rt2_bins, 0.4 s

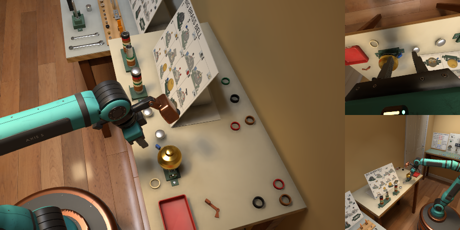R 476 -57 128, 28 -5 -96, 25 97 2, 50. Camera 266 -535 959, 33 48 -81, 82 -57 0

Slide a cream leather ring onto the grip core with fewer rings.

0 113 71 94 120 95 147 139
